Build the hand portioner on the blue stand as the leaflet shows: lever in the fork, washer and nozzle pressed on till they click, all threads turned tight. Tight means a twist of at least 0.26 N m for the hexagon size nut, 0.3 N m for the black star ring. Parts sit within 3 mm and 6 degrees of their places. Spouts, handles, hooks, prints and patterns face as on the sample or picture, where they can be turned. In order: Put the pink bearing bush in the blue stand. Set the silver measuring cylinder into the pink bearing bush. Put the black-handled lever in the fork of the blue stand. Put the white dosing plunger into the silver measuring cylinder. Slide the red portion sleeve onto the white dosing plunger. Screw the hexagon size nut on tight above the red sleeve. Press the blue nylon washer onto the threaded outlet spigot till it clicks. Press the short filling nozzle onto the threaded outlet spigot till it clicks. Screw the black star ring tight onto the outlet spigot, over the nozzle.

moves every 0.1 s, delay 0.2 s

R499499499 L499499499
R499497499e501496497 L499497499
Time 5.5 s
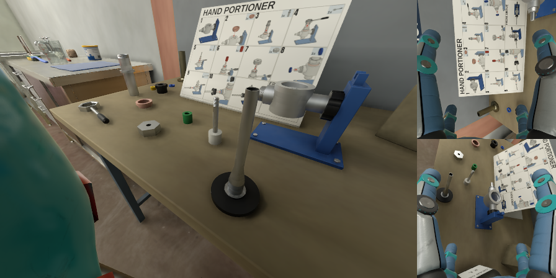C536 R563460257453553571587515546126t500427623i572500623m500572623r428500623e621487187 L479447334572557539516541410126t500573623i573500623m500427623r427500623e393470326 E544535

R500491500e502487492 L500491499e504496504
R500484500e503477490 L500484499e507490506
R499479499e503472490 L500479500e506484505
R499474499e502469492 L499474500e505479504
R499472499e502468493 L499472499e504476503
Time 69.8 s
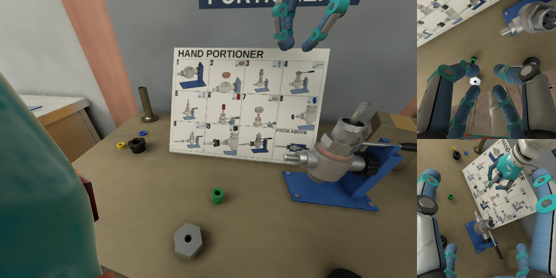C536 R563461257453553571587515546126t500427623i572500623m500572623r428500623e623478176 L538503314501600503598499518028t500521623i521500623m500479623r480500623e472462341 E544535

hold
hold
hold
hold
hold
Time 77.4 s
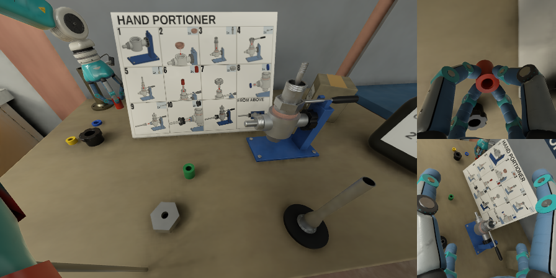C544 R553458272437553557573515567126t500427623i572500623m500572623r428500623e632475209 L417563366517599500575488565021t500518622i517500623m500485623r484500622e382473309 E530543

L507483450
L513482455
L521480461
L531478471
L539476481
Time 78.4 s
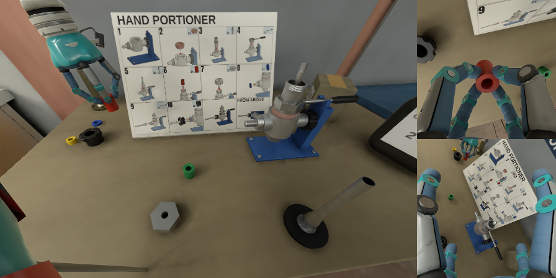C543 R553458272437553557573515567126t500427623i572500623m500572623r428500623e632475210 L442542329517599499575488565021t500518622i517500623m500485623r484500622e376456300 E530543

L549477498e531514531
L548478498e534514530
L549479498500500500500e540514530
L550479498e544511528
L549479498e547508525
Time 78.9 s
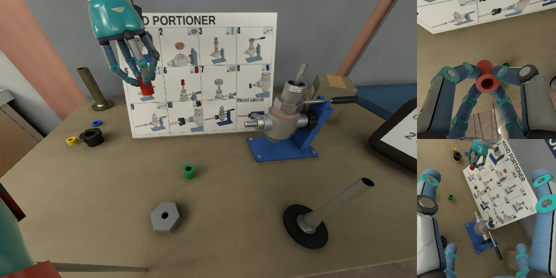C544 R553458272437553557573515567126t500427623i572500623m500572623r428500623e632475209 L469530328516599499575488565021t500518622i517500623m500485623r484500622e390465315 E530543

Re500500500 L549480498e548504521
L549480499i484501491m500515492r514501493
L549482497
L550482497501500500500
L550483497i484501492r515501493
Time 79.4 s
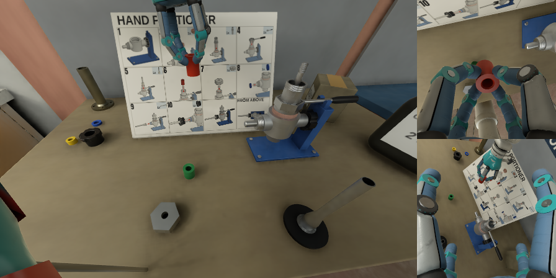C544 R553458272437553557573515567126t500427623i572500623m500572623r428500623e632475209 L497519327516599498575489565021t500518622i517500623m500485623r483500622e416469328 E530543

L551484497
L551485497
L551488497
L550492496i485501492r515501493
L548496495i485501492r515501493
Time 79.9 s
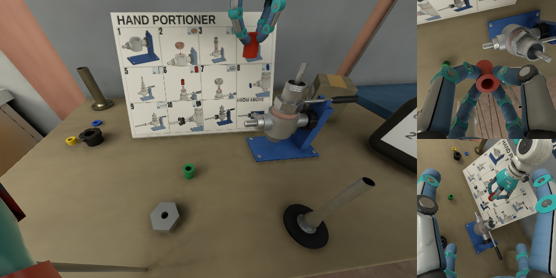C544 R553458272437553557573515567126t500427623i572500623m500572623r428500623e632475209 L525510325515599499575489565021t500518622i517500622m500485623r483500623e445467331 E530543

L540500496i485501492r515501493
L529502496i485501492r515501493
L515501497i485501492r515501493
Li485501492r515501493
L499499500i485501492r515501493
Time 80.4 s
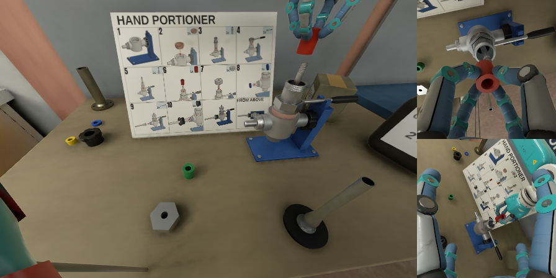C544 R553458272437553557573515567126t500427623i572500623m500572623r428500623e632475209 L549509323515599499575489565021t500518622i517500622m500485623r483500623e468466325 E530543

Li485501492r515501493
Li485501492r515501493
L499502499500500501500i485501492r515502493
L499505499500500502500i485502492r515502493
L500506499i485502492r515502493
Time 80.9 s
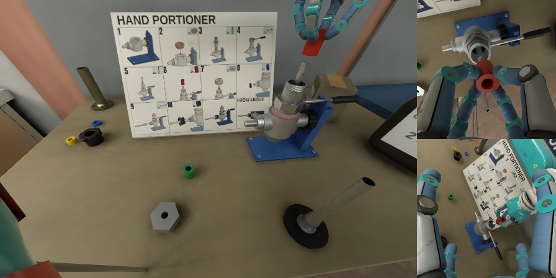C544 R553458272437553557573515567126t500427623i572500623m500572623r428500623e632475209 L550510323516599499575489565021t500518622i517500622m500485623r483500623e470466324 E530543

L500505499i485502492r515502493
L499505499i485502492r515502493
L499506499i485502492r515502493
L500509499i485502492r515502493
L500513499i485502492r515502493
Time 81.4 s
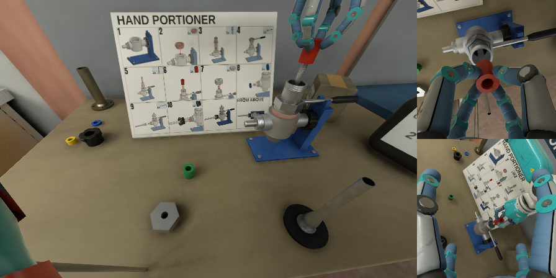C544 R553458272437553557573515567126t500427623i572500623m500572623r428500623e632475209 L550513323514599499576490565021t500518622i517500622m500485623r483500623e470467324 E530543

L499517499i485502492r515502493
L499518499i485502492r515502493
L499518499i485502492r515502493
L499517499i485502492m500515493r515502493
L500512499t500489495i485502492r515502493
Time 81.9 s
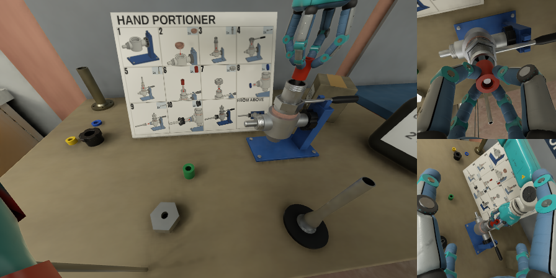C544 R553458272437553557573515567126t500427623i572500623m500572623r428500623e632475209 L550522323514599499575490565021t500518622i517500622m500485623r483500623e470472324 E530543

L500508499i485502492r515502492
L499503499i485502492m500515492r515502492
Li485502492r515502492
Li485502492r515502493
Li484502492r515502493
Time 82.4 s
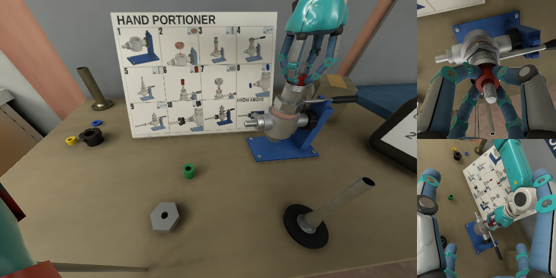C544 R553458272437553557573515567126t500427623i572500623m500572623r428500623e632475209 L550528323514599499575490565021t500518622i517500622m500484623r483500623e470475324 E530543

Lt500492496i488502494m500512494r511502494
Lt500497499i496501499m500504499r504501499
Lt500501500i501500500m500499500r499500500
Lt500502500i502500500m500498500r498500500
Lt500503500i503500500m500497500r497500500
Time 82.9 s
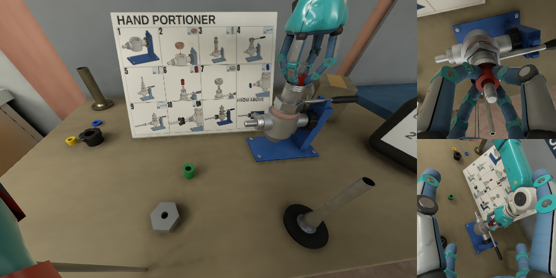C544 R553458272437553557573515567126t500427623i572500623m500572623r428500623e632475209 L550528323514599499575490565021t500519622i518500623m500484623r483500623e470475324 E530543

Lt500504500i504500500m500496500r496500500
Li504500500m500495500r497500500
Lt500501500i505500500
Lm500495500
Li503500500
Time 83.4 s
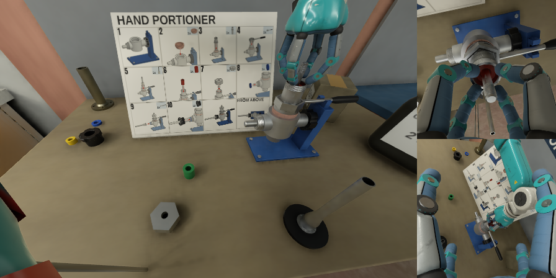C544 R553458272437553557573515567126t500427623i572500623m500572623r428500623e632475209 L550528323514599499575490565029t500523623i521500622m500481623r479500623e470475324 E530543

Li501500500
L500499499m500496501r498500500
Lt500501500m500498500
Lr498500500
hold
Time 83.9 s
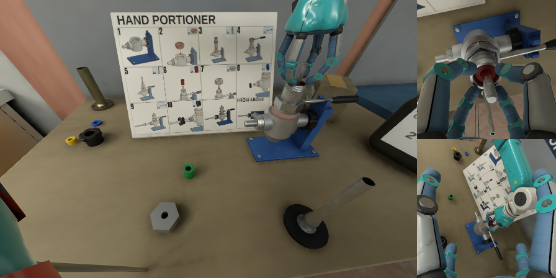C544 R553458272437553557573515567126t500427623i572500623m500572623r428500623e632475209 L550528323514599499575490565034t500523623i524500623m500476623r477500623e470475324 E530543

Li500500501r499500500
hold
L499497499t500505500i505500500m500496500r495500500
L499490499t500513500i513500500m500487500r487500500
L499481499t500521500i521500500m500479500r479500500
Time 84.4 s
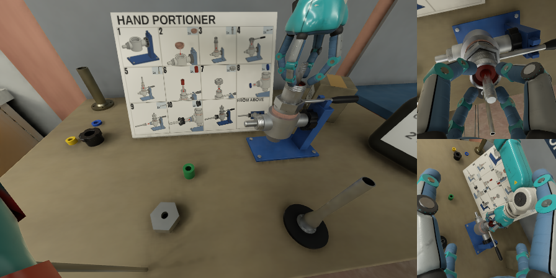C544 R553458272437553557573515567126t500427623i572500623m500572623r428500623e632475209 L550528323514599499575490565035t500524623i525500623m500475623r476500623e470475324 E530543

L497474498t500520500i521500500m500479500r479500500
L493470495501500499500
L484474488502500498500
L475484482502500497500
L467497477503500495500
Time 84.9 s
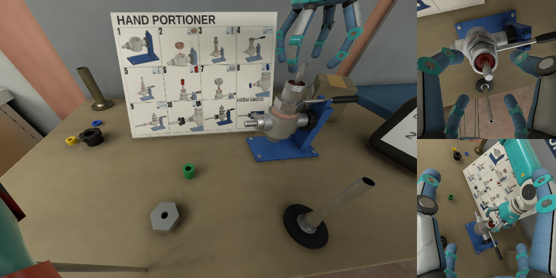C544 R553458272437553557573515567126t500427623i572500623m500572623r428500623e632475209 L549518322515599500575489565079t500546623i546500623m500454623r455500624e469470325 E530543

L463508473504500494500
L462517472504500494500
L463522472503500494500
L464526472502500495500
L466529473502499496500
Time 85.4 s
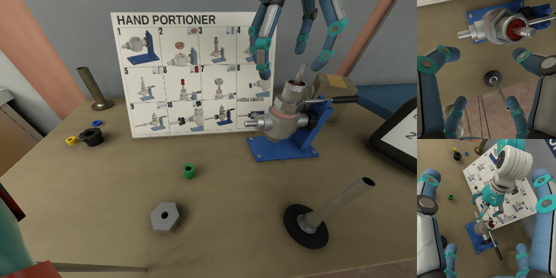C544 R553458272437553557573515567126t500427623i572500623m500572623r428500623e632475209 L532519311524597506574477564084t500548623i549500623m500451623r452500623e450471330 E530543

L468530474500496498500
L468531474498492500500
L469533475497489503500
L471533477495488505500e492525495
L471533477494487506500e494525493
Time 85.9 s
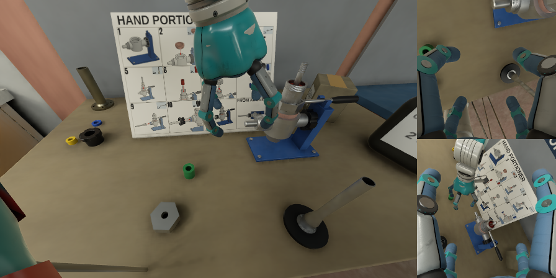C544 R553458272437553557573515567126t500427623i572500623m500572623r428500623e632475209 L513536296529595510568472568084t500548623i549500623m500451623r452500623e437483330 E530543

L471533477494486508500
L470533477494485509500
L470533477494486509500
L470531478495487509500
L470528479496487509500
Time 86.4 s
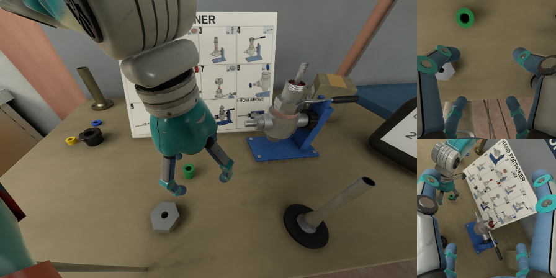C544 R553458272437553557573515567126t500427623i572500623m500572623r428500623e632475209 L496555284515599506550488586084t500548623i549500623m500451623r452500623e433498326 E530543

L474523482498489507500e490519490
L480516487499492504500
L489508492499495502500
L496502497
hold
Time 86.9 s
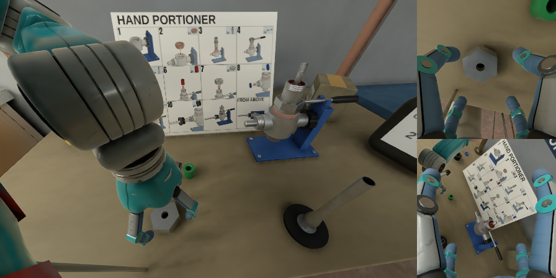C544 R553458272437553557573515567126t500427623i572500623m500572623r428500623e632475209 L482570274500600501531499595084t500548623i549500623m500451623r452500623e427510320 E530543

hold
L500503500t500495500i495500500m500505500r505500500
L500509500
L500516500t500495500i495500500m500505500
L500520500t500495500i495500500m500505500r505500500
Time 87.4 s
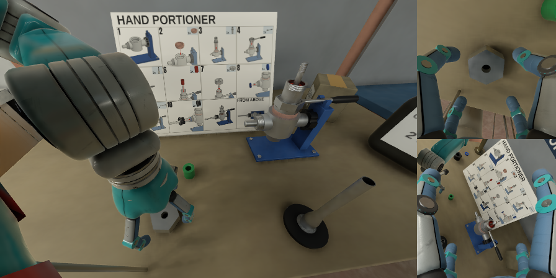C544 R553458272437553557573515567126t500427623i572500623m500572623r428500623e632475209 L481571274500600500529500596083t500548623i548500623m500452623r452500623e426511320 E530543

L499517499t500495500i495500500m500505500r505500500
L499510499t500495500i495500500m500505500r505500500
L500504499t500495500i495500500m500505500r505500500
Lt500495500i495500500m500505500r505500500
Lt500495500i495500500m500505500r505500500
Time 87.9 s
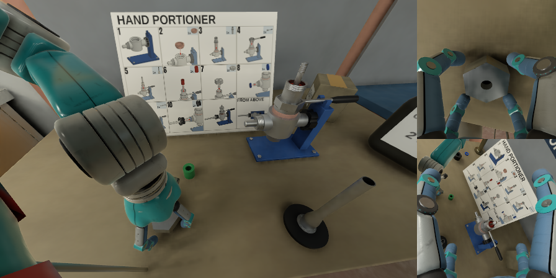C544 R553458272437553557573515567126t500427623i572500623m500572623r428500623e632475209 L481580274500600500529500596067t500540623i541500623m500459623r459500623e424515317 E530543

Lt500495500i495500500m500505500r505500500
Lt500495500i495500500m500505500r505500500
Lt500495500i495500500m500505500r505500500
Lt500501500i495500500m500505500r505500500
Lt500501500i498500500m500499500r506500500
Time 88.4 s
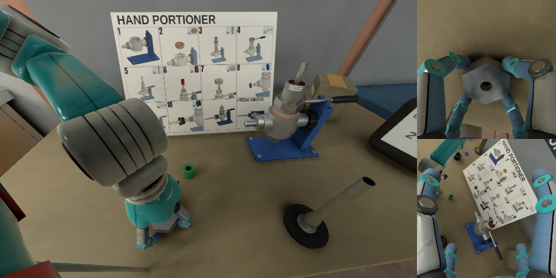C544 R553458272437553557573515567126t500427623i572500623m500572623r428500623e632475209 L481581274500600500529500596054t500533623i534500623m500466623r466500623e424515317 E530543

Lt500495498i493500498m500507498r507500498
Lt500484495i480500493m500519493r520500492
Lt500477491i469500486m500531487r530500485
Lt500477490i467500484m500532485r532500483
L500497500
L503491501500498500500r531500484
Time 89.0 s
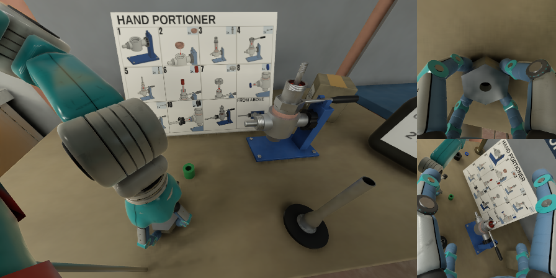C544 R553458272437553557573515567126t500427623i572500623m500572623r428500623e632475209 L481581274500600500529500596048t500530623i531500623m500469622r470500623e424515317 E530543

L507484504500496500500
L515476509500491500500e512490508
L523470514500486500500
L529467519500482500500
L532465522501479500500
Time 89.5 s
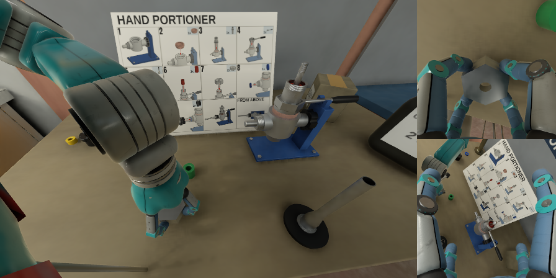C544 R553458272437553557573515567126t500427623i572500623m500572623r428500623e632475209 L486573277500600500519500598047t500530622i531500623m500469622r470500623e427512319 E530543

L533464523501479500500
L533464523500479500500
L532463522500479500500
L530462522500479500500e524481507
L530462522500478500500e523479507
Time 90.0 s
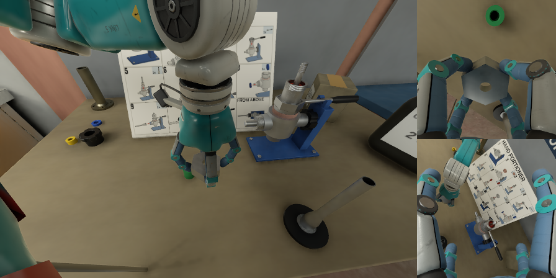C544 R553458272437553557573515567126t500427623i572500623m500572623r428500623e632475209 L505552290500600500476500597047t500530622i531500623m500469622r470500623e442504324 E530543

L530461522500478500500e524478505
L529462522500479500500e523468507
L530462523501479500500e523466506
L530462523501479500500e524466503
L530463523500479499500e523465501
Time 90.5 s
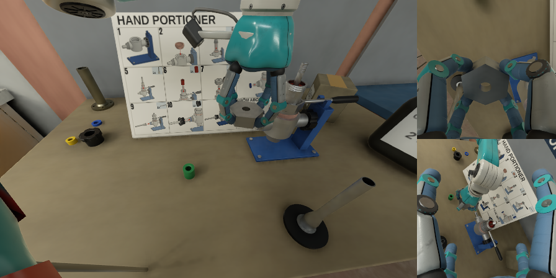C544 R553458272437553557573515567126t500427623i572500623m500572623r428500623e632475209 L520533301500600500442500581047t500530622i531500623m500469622r470500623e452493326 E530543

L532465524500478499500e523469498
L533469525501479500500
L535477526501479500500
L534486525500480500500
L528496521500483499500
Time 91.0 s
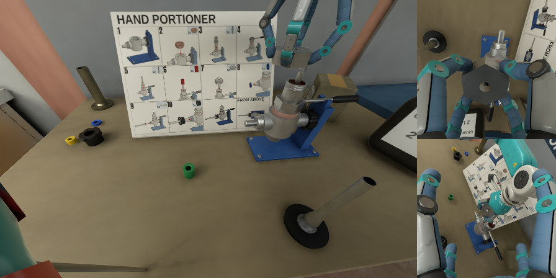C544 R553457272437553557573515567126t500427623i572500623m500572623r428500623e632475209 L539515315500600500414500551047t500530622i531500623m500469622r470500623e466476326 E530543

L521504515501487499500i468499484r531499485
L511504508501493500500
L503500502
hold
hold
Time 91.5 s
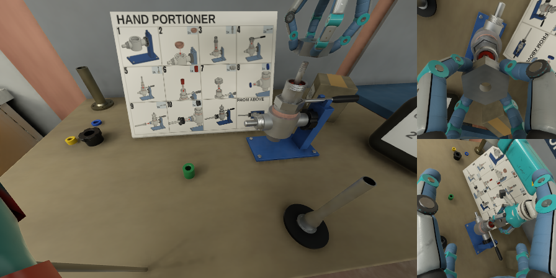C544 R553457272437553557573515567126t500427623i572500623m500572623r428500623e632475209 L551515324500600499404500529047t500530622i531500623m500469622r470500623e479472320 E530543

hold
hold
L499498498
hold
hold
L499498499i468499484r531499485
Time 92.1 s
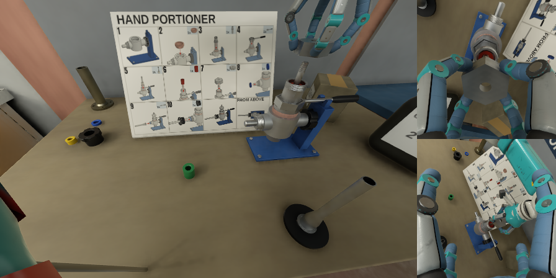C544 R553457272437553557573515567126t500427623i572500623m500572623r428500623e632475209 L550515324500600500404500529047t500530622i531500623m500469622r470500623e479472320 E530543

Li468499484r531499485
L499499499i468499484r531499485
L499503499i468499484r531499485
L499508500i468499484r531499485
L500511500499500500500i468499484r531499485
L500511499i468499484r531499485
L499508499i468499484r530499485
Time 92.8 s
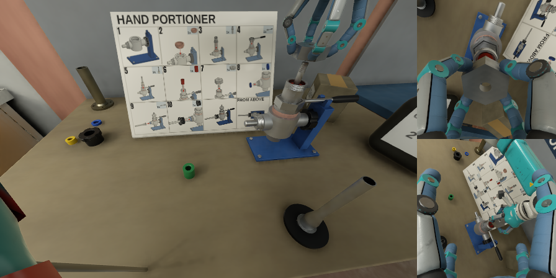C544 R553457272437553557573515567126t500427623i572500623m500572623r428500623e632475209 L550517324500600500404500529047t500530622i531500623m500469622r470500623e478473320 E530543

L499507499i468499484r530498485
L499510499i468498484r530498485
L499514499i468498484r530498485
L500512499i468498484r530498485
L500508499i468498484r530498485
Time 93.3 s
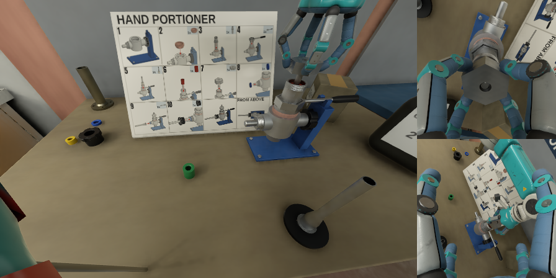C544 R553457272437553557573515567126t500427623i572500623m500572623r428500623e632475209 L550524324500600499404500529047t500530622i531500623m500469622r470500623e478478320 E530543

L499506499i468498484r530498485
L499505499501503500500i468498484r530498485
L500502499500516500500i468498484r530498485
L500501499500531500500i468498484r530498486
L500501499500543500500i468498484r530498486
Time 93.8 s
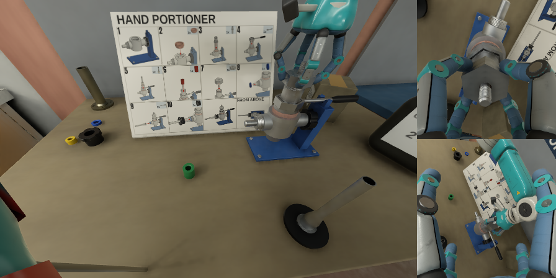C543 R553457272437553557573515567126t500427623i572500623m500572623r428500623e632475209 L550529324500600500406500534047t500530622i531500623m500469622r470500623e478479319 E530543

L500501499500550500500i468498484r530498486
L500501499500553500500i468498484r530498486
L500501499500553500500i468498484r530498486
L500501499500554500500i468498484r530498486
L500501499500554500500i468498484r530498486
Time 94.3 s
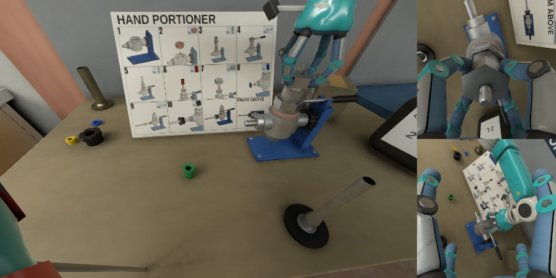C543 R553457272437553557573515567126t500427623i572500623m500572623r428500623e632475209 L551529324500600500455500589047t500530622i531500623m500469622r470500623e478478320 E530543

L500501499500554500500i468498484r530498486
L500501499500554500500i468498484r530498486
L500501498500554500500i468498484r530498486
L500501498500554500500i468498484r530498486
L500501498500554500500i468498484r530498486
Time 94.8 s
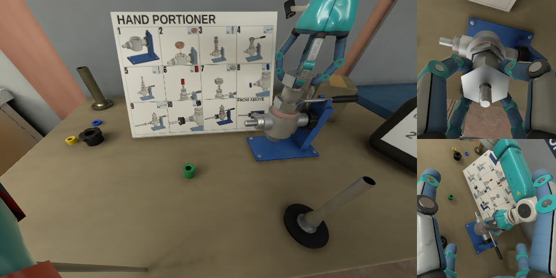C543 R553457272437553557573515567126t500427623i572500623m500572623r428500623e632475209 L551529324500600500552500585047t500530622i531500623m500469622r470500623e478476320 E530543

L500501498500553500500i468498484r530498486e499502500
L500501498500554500500i468498484r530498486
L500501498500554500500i468498484r530498486
L499501499500554500500i468498484r530498486
L499501499500554500500i468498484r530497486
